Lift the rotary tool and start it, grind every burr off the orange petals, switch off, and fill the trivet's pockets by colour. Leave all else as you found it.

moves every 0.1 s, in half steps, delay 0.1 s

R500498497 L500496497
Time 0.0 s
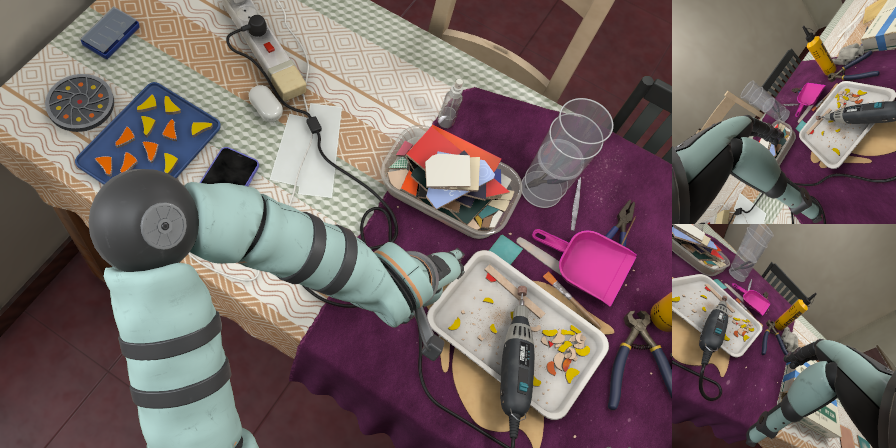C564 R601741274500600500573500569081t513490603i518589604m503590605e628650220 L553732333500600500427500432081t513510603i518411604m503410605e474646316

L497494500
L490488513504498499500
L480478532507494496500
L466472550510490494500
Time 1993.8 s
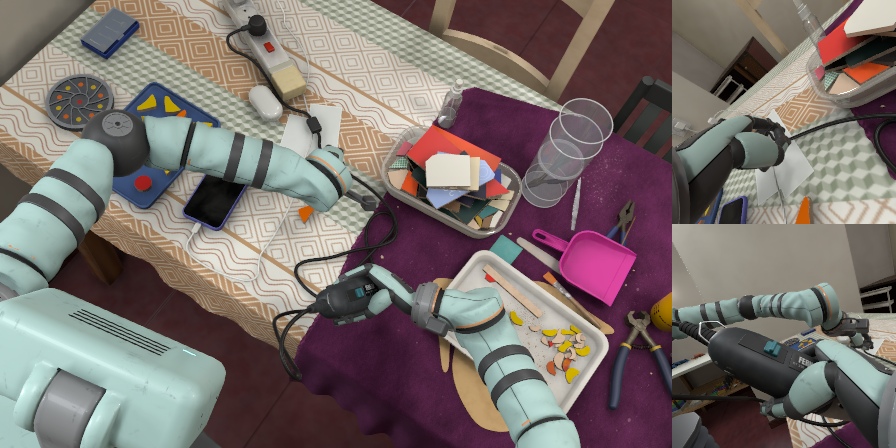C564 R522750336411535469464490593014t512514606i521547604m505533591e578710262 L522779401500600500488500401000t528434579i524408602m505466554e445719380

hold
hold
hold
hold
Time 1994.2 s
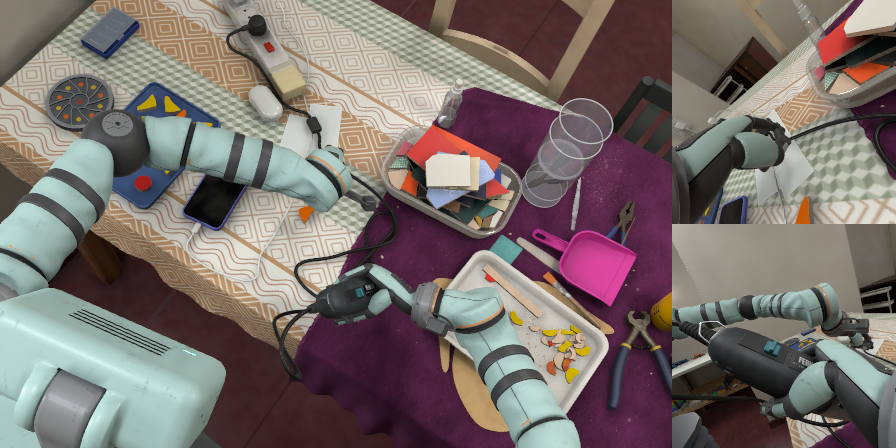C564 R522750336411535469464490593014t512514606i521547604m505533591e578710262 L522779401500600500488500401000t528434579i524408602m505466554e445719380

hold
hold
hold
hold
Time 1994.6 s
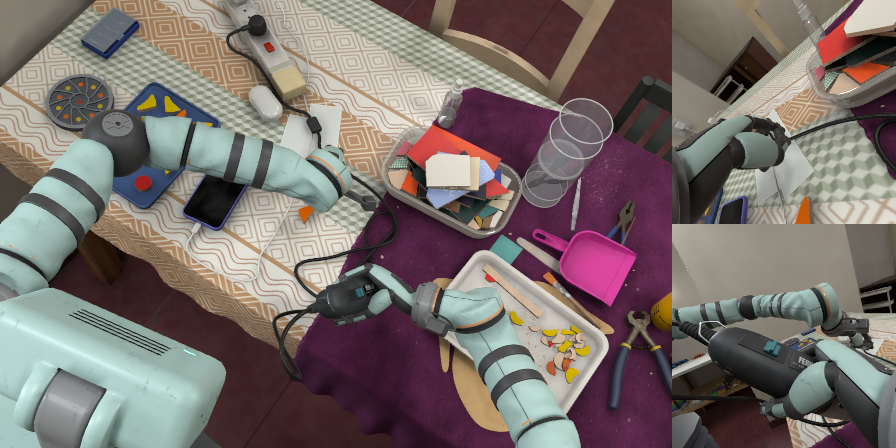C564 R522750336411535469464490593014t512514606i521547604m505533591e578710262 L522779401500600500488500401000t528434579i524408602m505466554e445719380

hold
hold
hold
hold
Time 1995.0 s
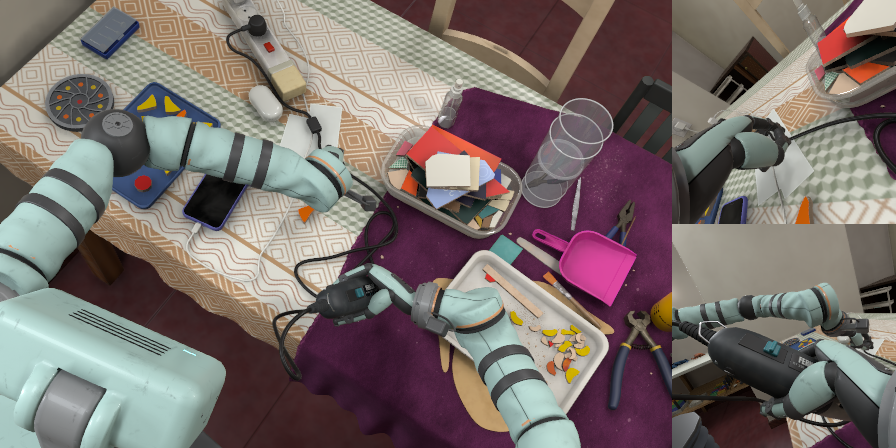C564 R522750336411535469464490593014t512514606i521547604m505533591e578710262 L522779401500600500488500401000t528434579i524408602m505466554e445719380

hold
hold
hold
hold
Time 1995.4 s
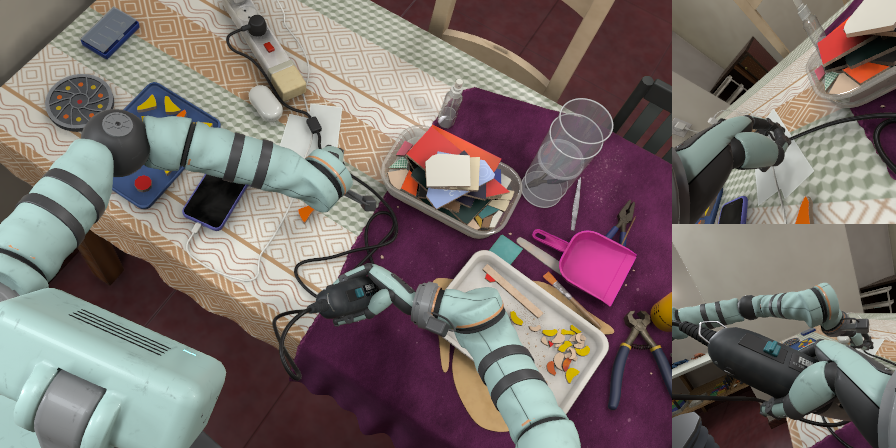C564 R522750336411535469464490593014t512514606i521547604m505533591e578710262 L522779401500600500488500401000t528434579i524408602m505466554e445719380

hold
hold
Lt499503504
Lt498518517i496501501m500500502
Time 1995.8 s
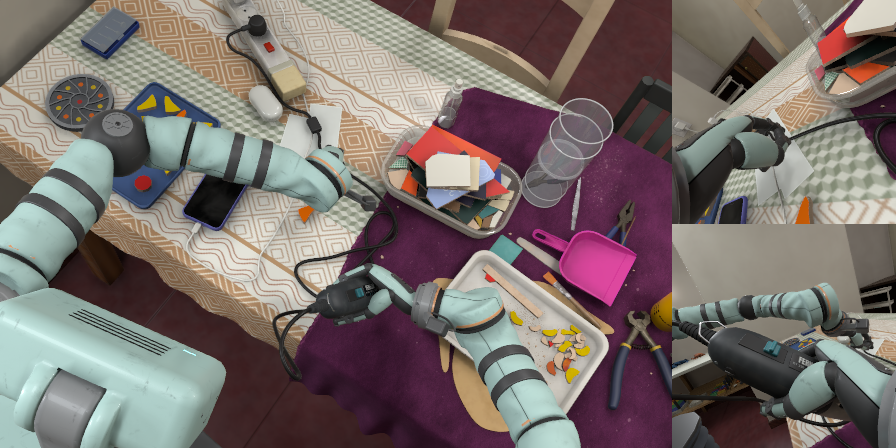C564 R522750336411535469464490593014t512514606i521547604m505533591e578710262 L522779401500600500488500401000t528434579i524408602m505466554e445719380

Lt493542526i492502501m500499504
Lt490562521i492503501m500500505
Lt488556509i493503501m500498506
Lt490539499
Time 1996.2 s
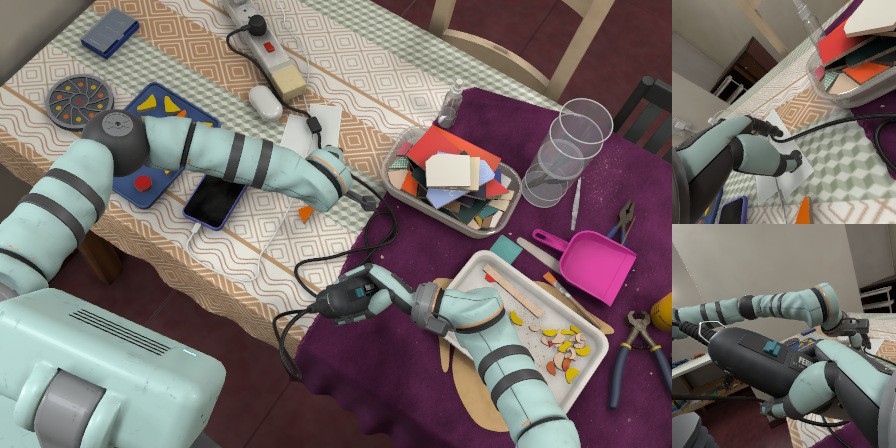C564 R522750336411535469464490593014t512514606i521547604m505533591e578710262 L522779401500600500488500401021t523471605i517409603m505466557e445719380

Lt494520496m500498503
hold
Lt499499500i500501500
L497496497500504500500t500491501i500506502
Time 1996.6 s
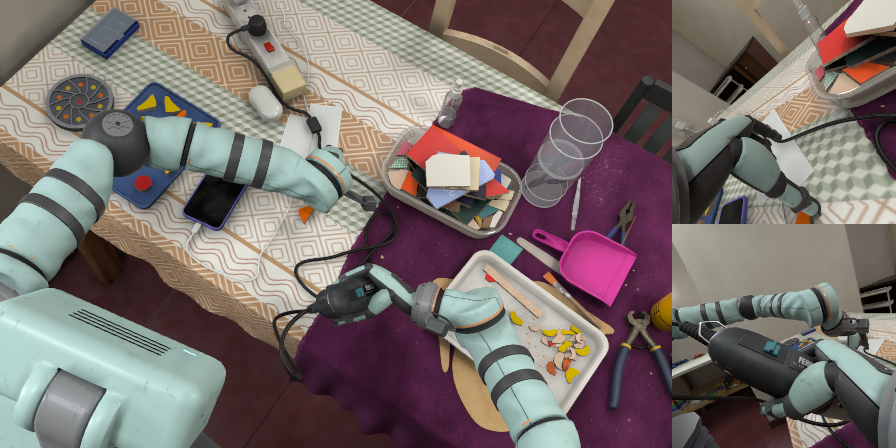C564 R522750336411535469464490593014t512514606i521547604m505533591e578710262 L522779401500600500488500401059t513509604i513411604m505464562e445719380

L496496495500512500500t500485501i500511501
L492496494500528500500t500487500i500515501e478496508
L487498490500542500500t500489500
L487498488499550498500t500489500i500510500
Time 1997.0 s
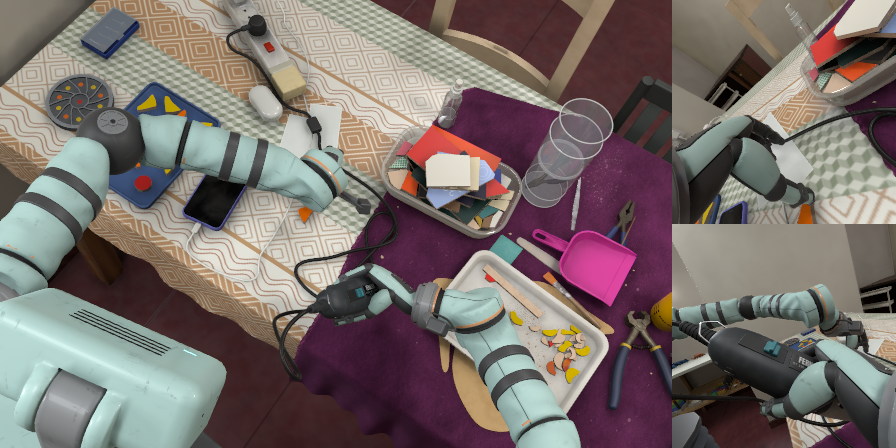C564 R522750336411535469464490593014t512514606i521547604m505533591e578710262 L521779400500600500478500403040t513496605i513423606m505463562e442718381

L487498488499552498500t500487500i500511500
L485498489500554500500t500495500i500511500
L487500488500554500500t500498500i500505500
L488498489500554500500t500498500i500504500
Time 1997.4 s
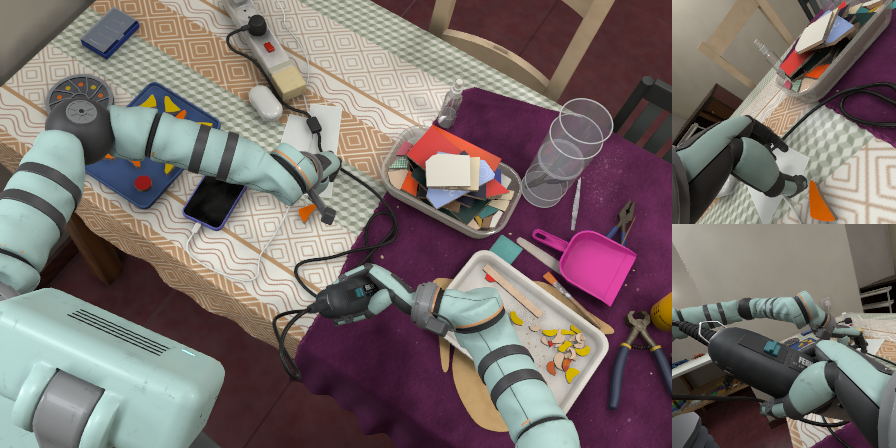C564 R522750336411535469464490593014t512514606i521547604m505533591e578710262 L519780398500600500442500419022t513484605i513436606m505463562e432718384

L487498488497556500500t500501500
L487500488497556500500t501491498i501511498m500500499
L487500488500556500500t500497500i500501500m501500500e481492503
L485500489500554500500m500500501
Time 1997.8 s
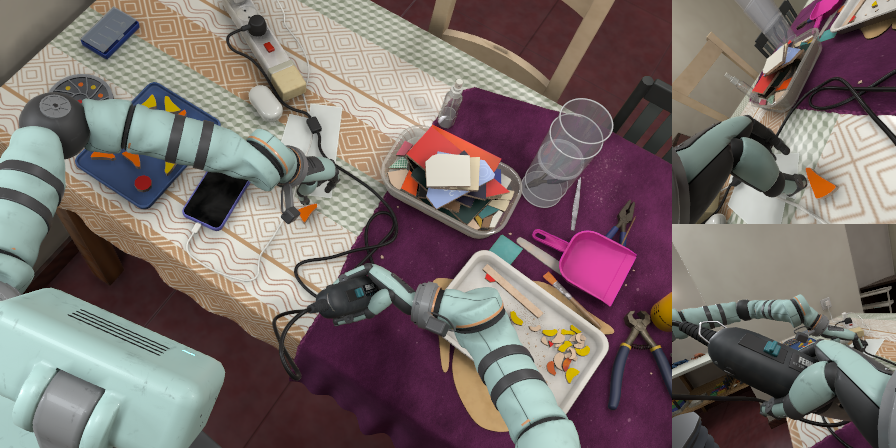C564 R522750336411535469464490593014t512514606i521547604m505533591e578710262 L516780396500600500414500449017t513482604i513442605m505464562e424718385

L485498489500554500500m500500501
L487498488500556500500
L488498489500556500500
L488498489500554500500
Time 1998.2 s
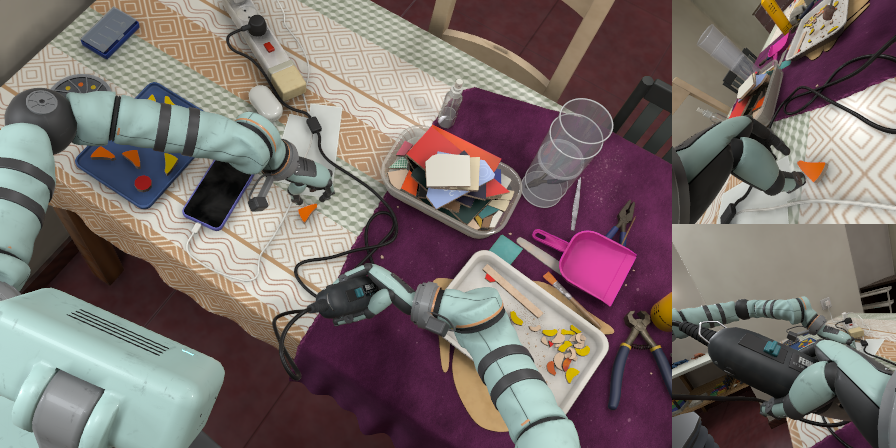C564 R522750336411535469464490593014t512514606i521547604m505533591e578710262 L514781394500600500401500489016t513481605i513440606m505464562e420716385

L488498486500552500500
L490498488500542500500
L494498492500528500500
L496498495500516500500
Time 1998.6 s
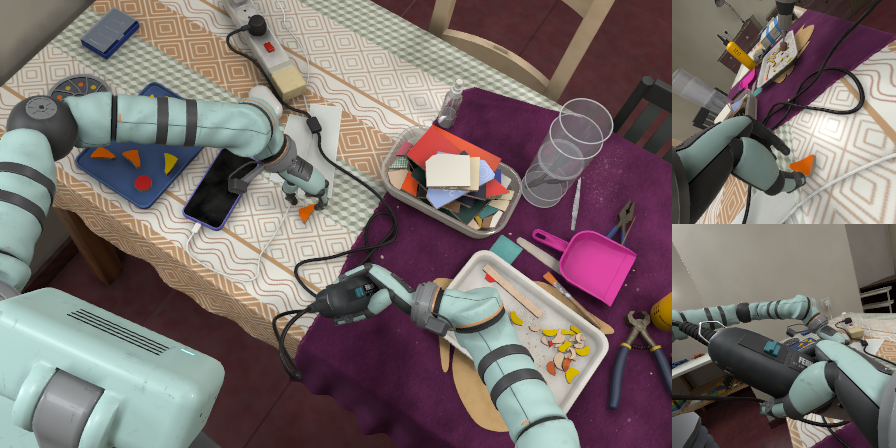C564 R522750336411535469464491593014t512514606i521547604m505533591e578710262 L512781392500600500403500525016t513481605i513440606m505464562e420720385

hold
hold
hold
L497506497
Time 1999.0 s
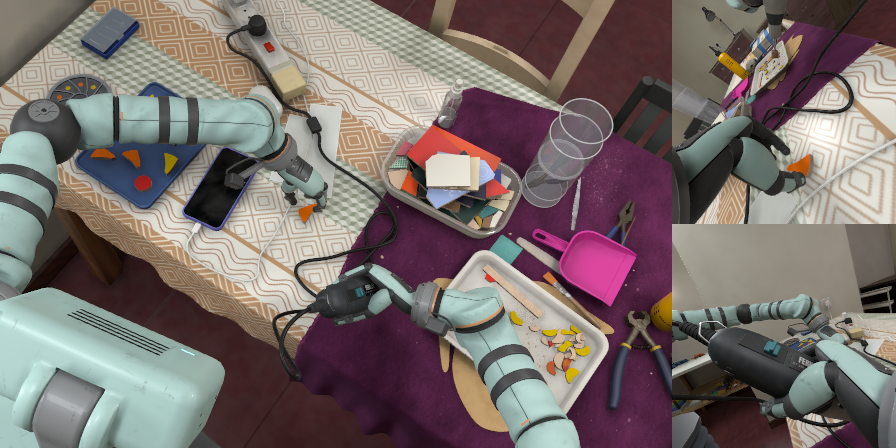C564 R522750336411535469464490593014t512514606i521547604m505533591e578710262 L511781391500600500405500532016t513481605i513440606m505464562e420721385

L497516497
L497520497
L497518497
L500512497
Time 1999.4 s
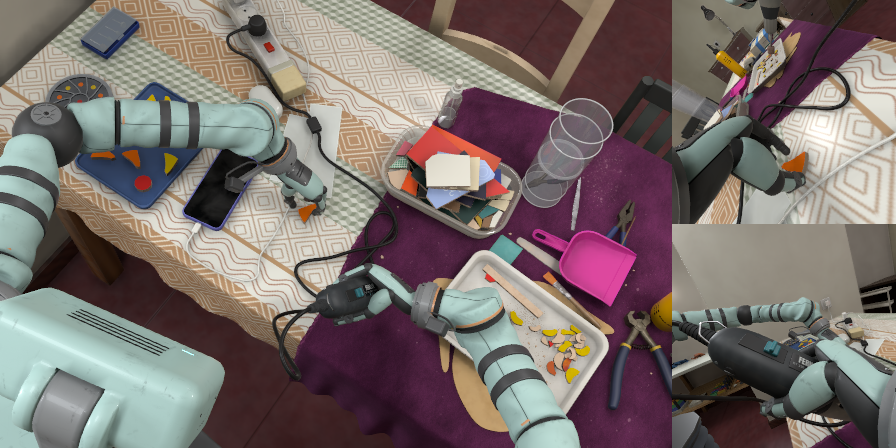C564 R522750336411535469464490593014t512514606i521547604m505533591e578710262 L511785391500600500405500532016t513481605i513440606m505464562e421723384

L500508497
hold
hold
hold
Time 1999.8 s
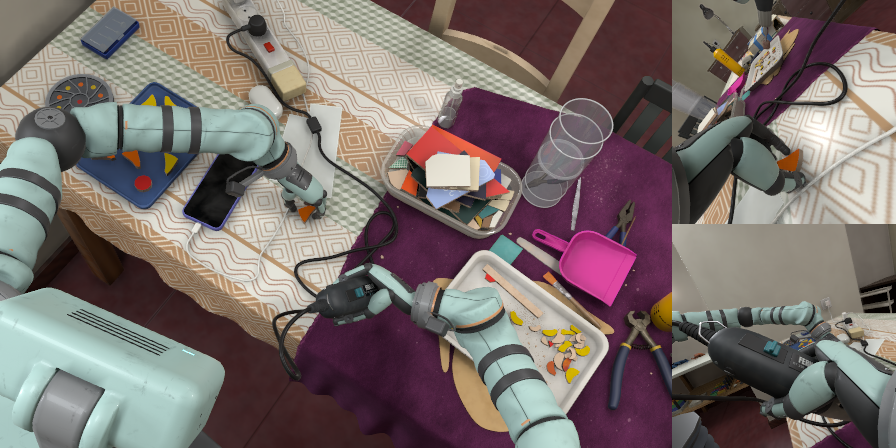C564 R522750336411535469464490593014t512514606i521547604m505533591e578710262 L511787391500600500405500532016t513481605i513440606m505464562e421725384

Lt500493500i500506500
hold
Lt500494500i500506500
Lt500498499i500503499
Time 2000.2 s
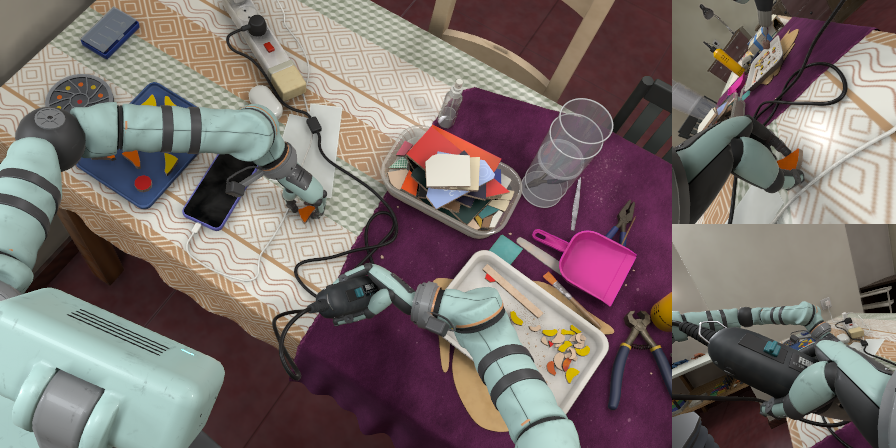C564 R522750336411535469464490593014t512514606i521547604m505533591e578710262 L511787391500600500405500532010t513476605i513444606m505464562e421725384

Lt500495498i500507498m500500498
Li500506498m500500497
Lt500494499
Lm500500497
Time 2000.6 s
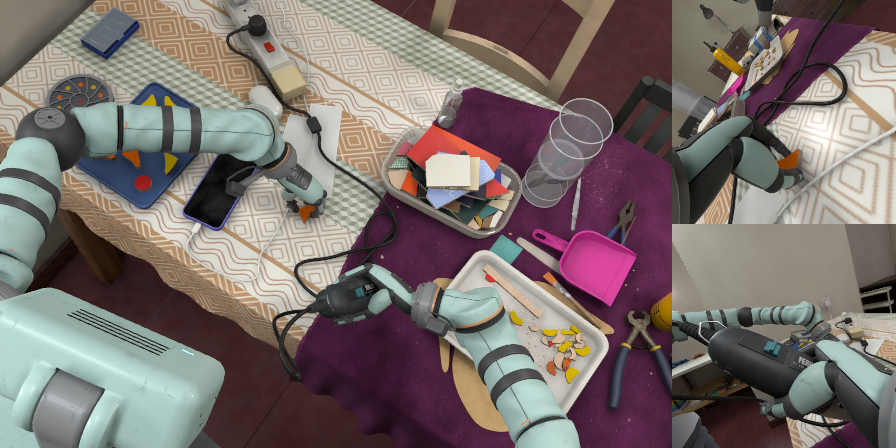C564 R522750336411535469464490593014t512514606i521547604m505533591e578710262 L511787391500600500405500532009t513476604i513445605m505463561e421725384

hold
Lm500500498
hold
hold
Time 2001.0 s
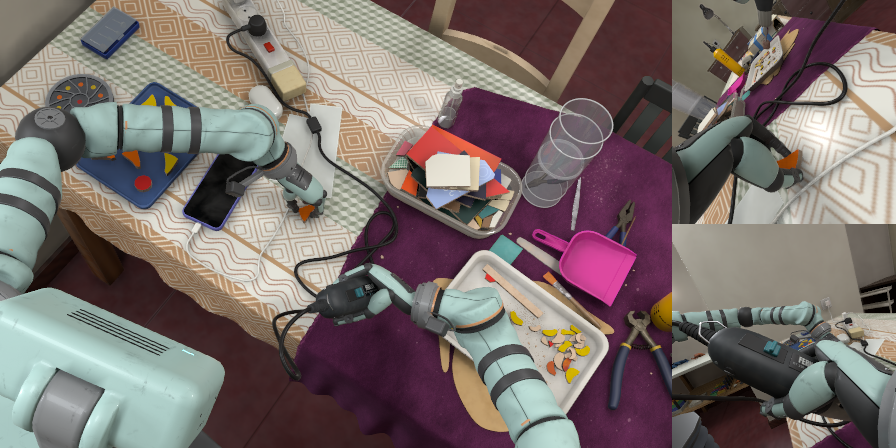C564 R522750336411535469464490593014t512514606i521547604m505533591e578710262 L511787391500600500405500532009t513476605i513445605m505463558e421725384

hold
hold
L499494493500506500500
L501494489500514500500
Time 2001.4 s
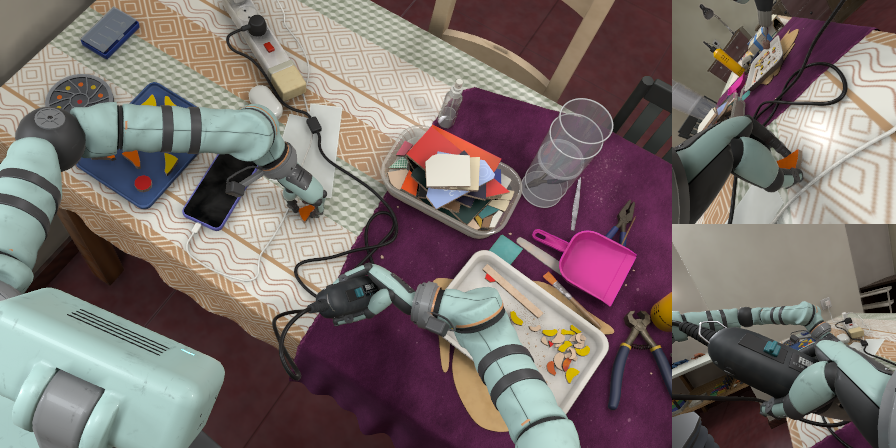C564 R522750336411535469464490593014t512514606i521547604m505533591e578710262 L511787391500600500405500532009t513476605i513445605m505463558e421725384

L504494480500526500500
L507496471500536500500
L505496475500532500500
L503498485500520500500
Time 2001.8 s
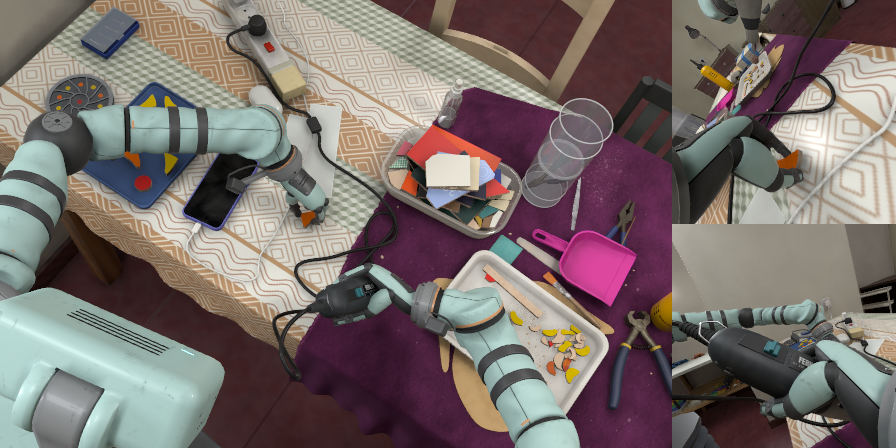C564 R522750336411535469464491593014t512514606i521547604m505533591e578710262 L513787387500600500414500551009t513476605i513445605m505463558e425727383

hold
L499498496500502500500
hold
hold
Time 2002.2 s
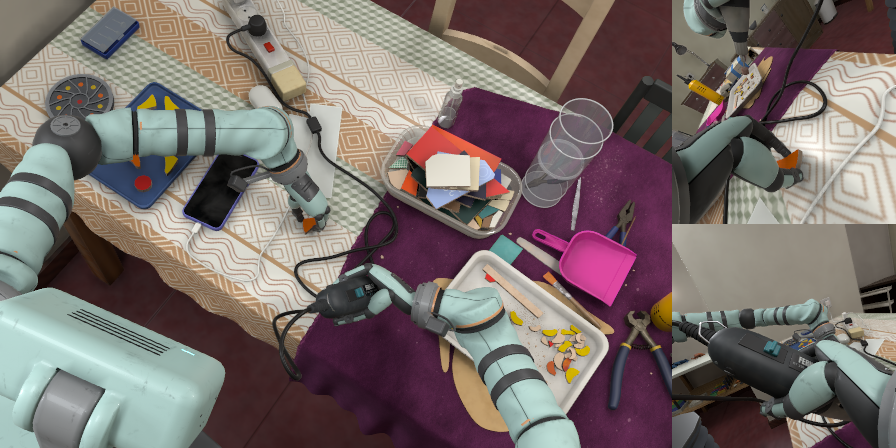C564 R522750336411535469464490593014t512514606i521547604m505533591e578710262 L513787386500600499418500557009t513476605i513445605m505463558e426728383

Lt500495499i501504499m500500499
Lt500498500i500501500
Lt500501500i500499500m500500501
Lt500501500i500499500m500500501
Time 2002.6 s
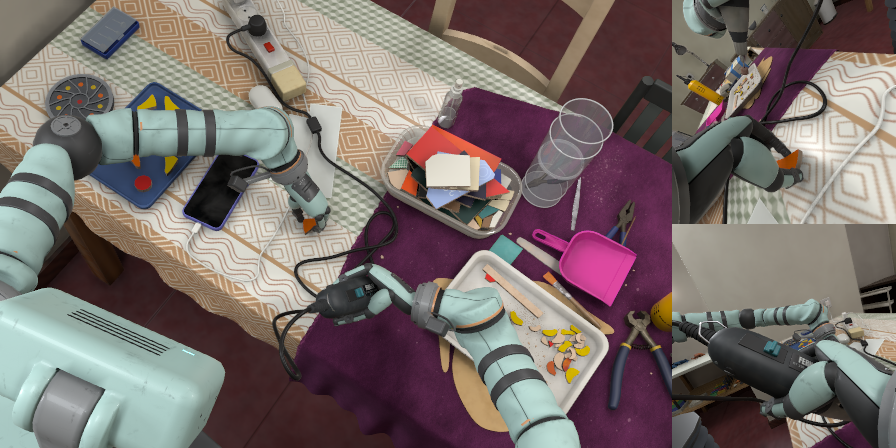C564 R522750336411535469464490593014t512514606i521547604m505533591e578710262 L513787386500600499418500557010t512476605i513445605m505463557e426728383

Lt500502500i500498500
Lt500503500i500498500
Lt500506500i500495500
Lt500505500i500496500m500500502
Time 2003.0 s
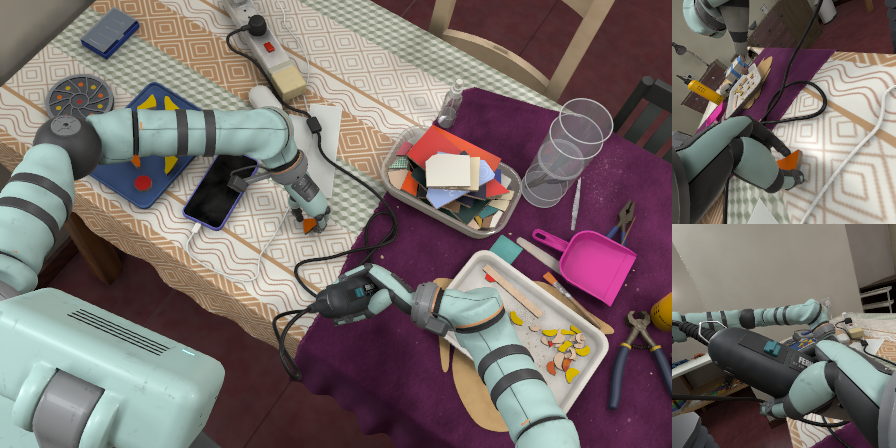C564 R522750336411535469464490593014t512514606i521547604m505533591e578710262 L513787386500600499417500557014t512479605i513442606m505463558e426728383

Lm500501503
Lt501501500m500500504
hold
hold
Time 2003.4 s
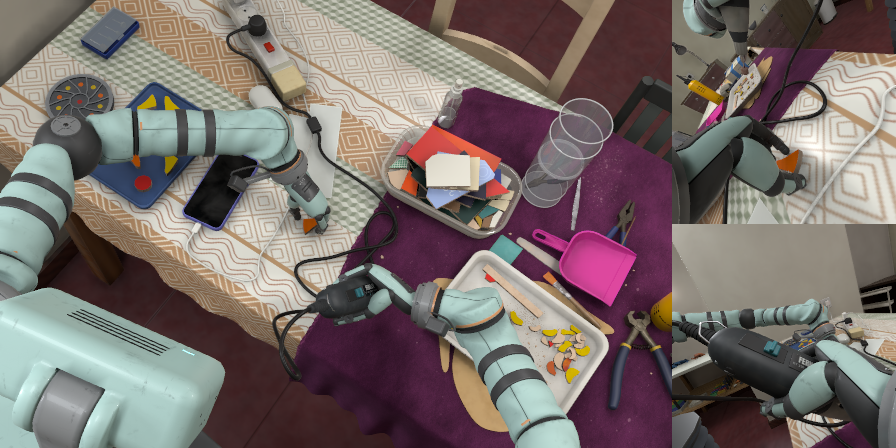C564 R522750336411535469464490593014t512514606i521547604m505533591e578710262 L513787386500600499417500557019t512483605i513439606m505464561e426728383

hold
hold
L499486498
L499476498
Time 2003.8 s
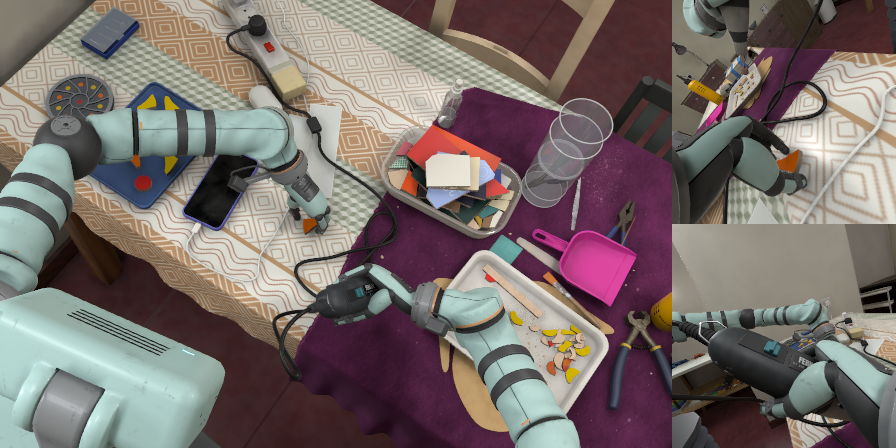C564 R522750336411535469464490593014t512514606i521547604m505533591e578710262 L513787386500600499417500557019t513483605i513439606m505464562e426727383

L497472497
L497476497
L499484498
hold
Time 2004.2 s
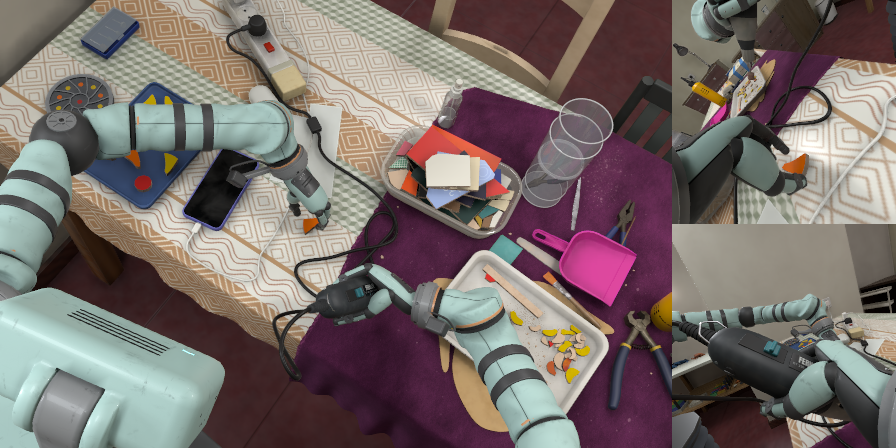C564 R522750336411535469464490593014t512514606i521547604m505533591e578710262 L513783386500600500417500556019t513483605i513439606m505464562e426725383

hold
hold
Lt503498500i500498500m500500501
Lt524486498i500487500m499500512
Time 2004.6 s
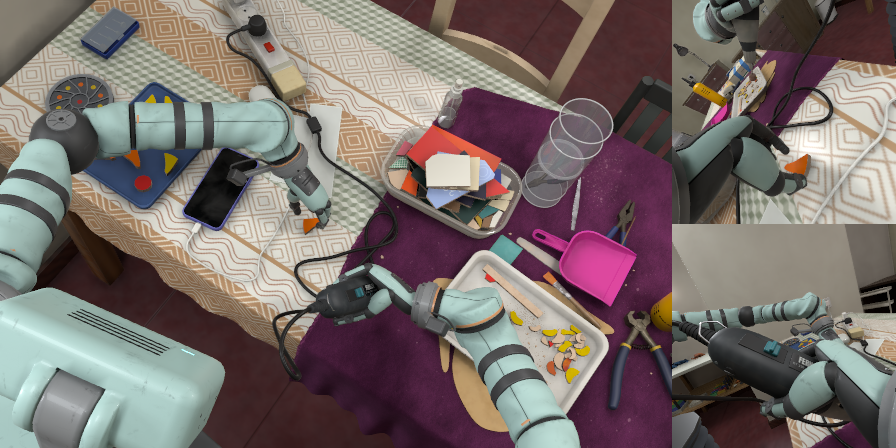C564 R522750336411535469464490593014t512514606i521547604m505533591e578710262 L513782386500600499417500557019t513483605i513438606m505464562e426725383

Lt540469487i503461492m498476539
Lt539454473i506450481m497431537
Lt517447463i507459479m499415512
Lt494456468i507480486m500435488
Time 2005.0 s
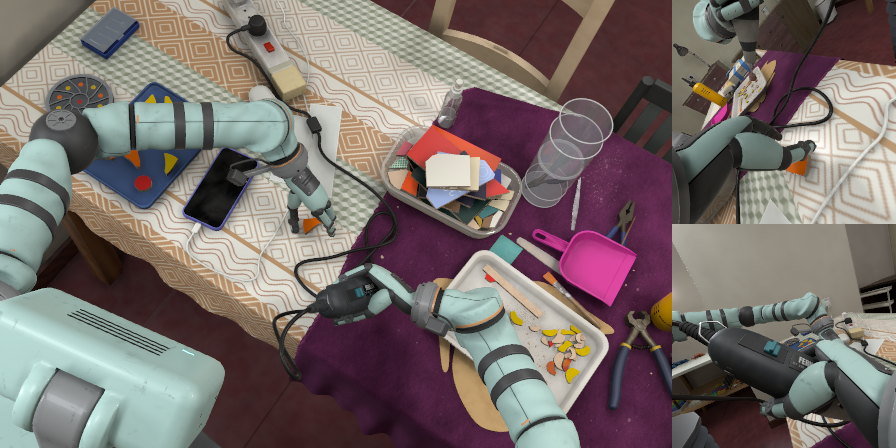C564 R522750336411535469464490593014t512514606i521547604m505533591e578710262 L513782386500600499417500557022t552456595i515403599m503441602e426725383

Lt487473479i504493494
Lt490489492i503499499m501493495
Lt496501504i502506505m500515509
Lt495510512i502512510m501563512
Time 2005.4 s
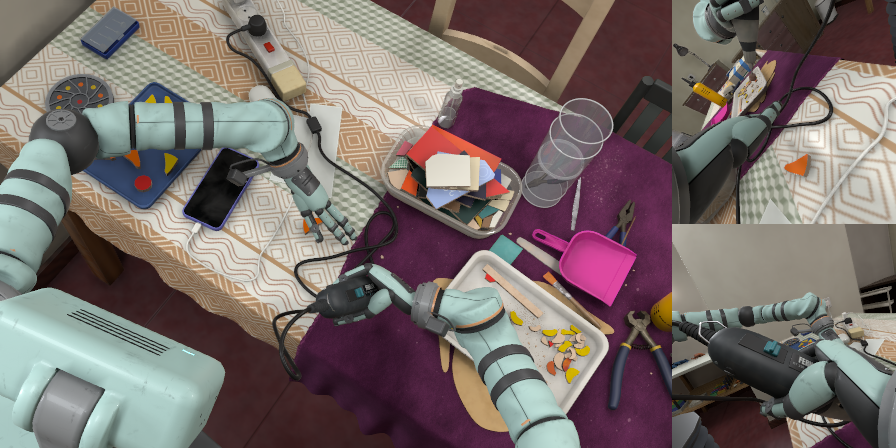C564 R522750336411535469464490593014t512514606i521547604m505533591e578710262 L513782386500600499417500557021t549413562i522382585m503376591e426725383

Lt488516515i502516512m501586480
Lt481517512i501518511m501567451
Lt484511506
Lt492506502i500509504
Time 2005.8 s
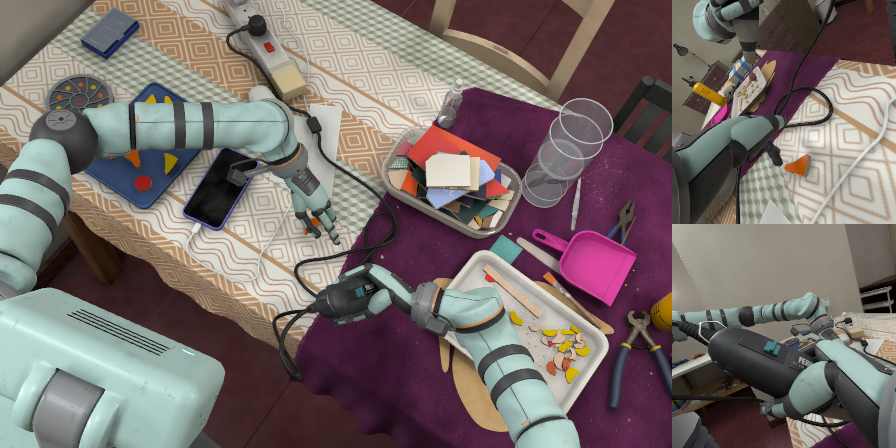C564 R522750336411535469464490593014t512514606i521547604m505533591e578710262 L513782386500600499417500557000t536427577i524399598m504463578e426725383

Lt497502499m500499494
Lt500502501m500499498
L496496501498500501500t500502500
L491496505495498507500m500500499
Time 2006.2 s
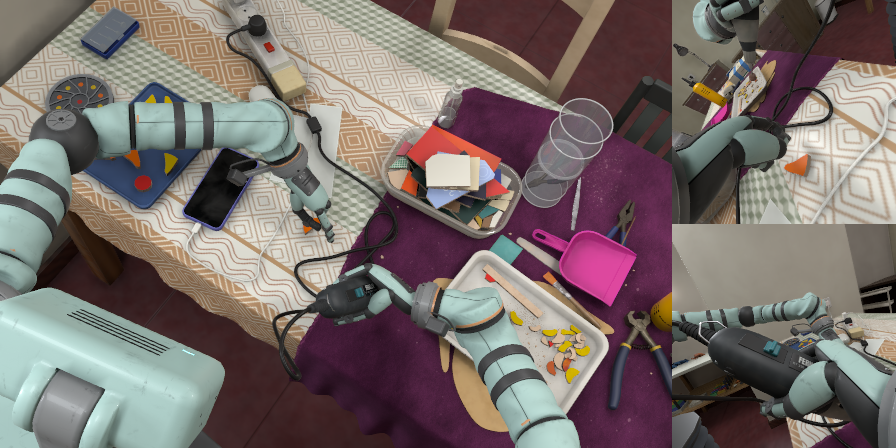C564 R522750336411535469464490593014t512514606i521547604m505533591e578710262 L513782386500600499417500557000t528433579i524408602m505466555e426725383

L485496516489494515500
L476496528481492524500
L470494533478492529500
L469494534476492531500
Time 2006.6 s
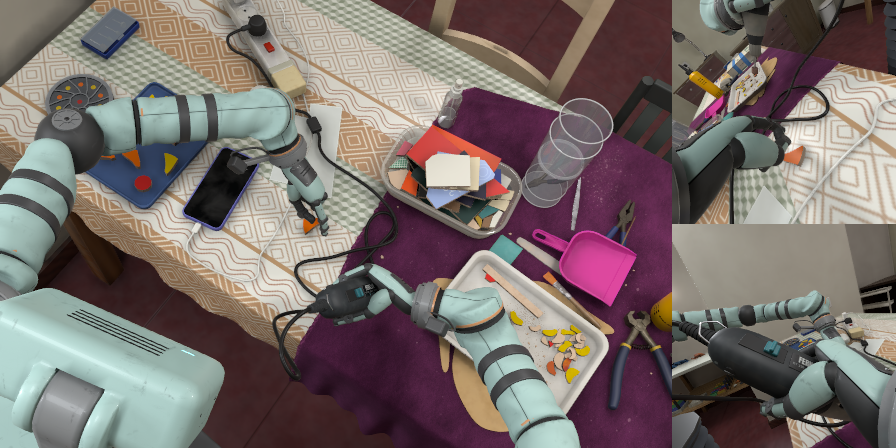C564 R522750336411535469464490593014t512514606i521547604m505533591e578710262 L509782390486598488415495553000t528434579i524408602m505466554e431724383

L472494529481492527500
L480494520487494519500
L489496509493498511500
hold
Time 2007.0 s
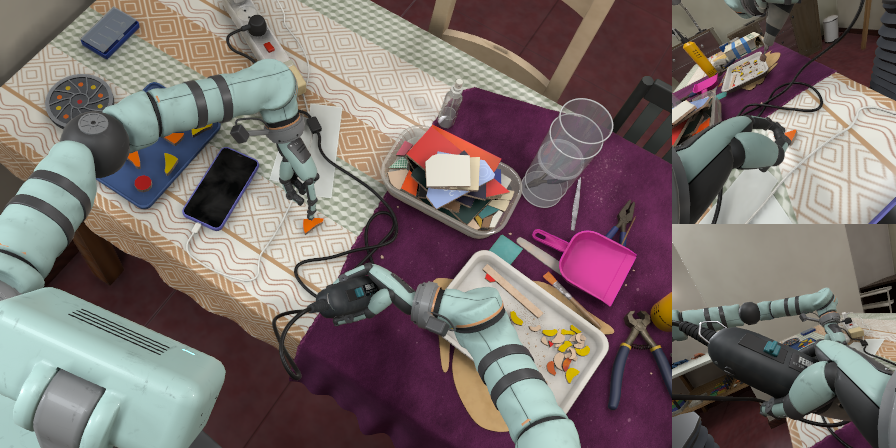C564 R522750336411535469464491593014t512514606i521547604m505533591e578710262 L504781396471592475415487550000t528434579i524408602m505466554e438723381

hold
hold
hold
hold
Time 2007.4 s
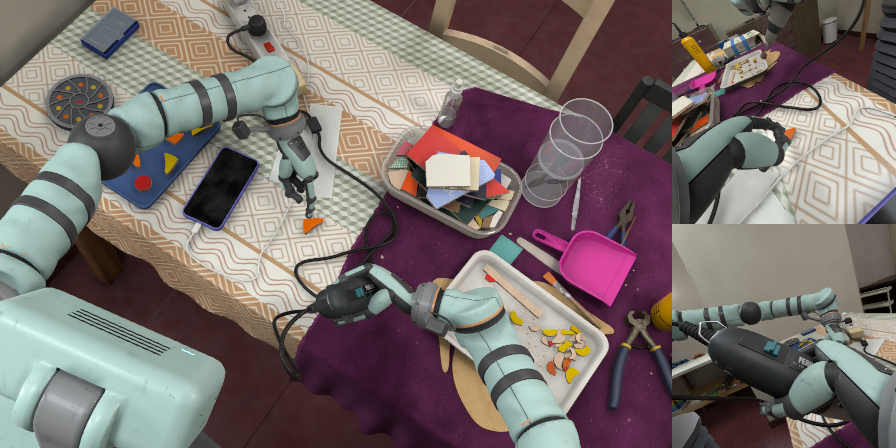C564 R522750336411535469464490593014t512514606i521547604m505533591e578710262 L503782396470592474415486551000t528434579i524408602m505466554e439723381

hold
R494496502502502499500 L497504497500498500500
R488498510502506499500 L498512494e509522492
R480500520501508502500 L498516494502500499500e511526491
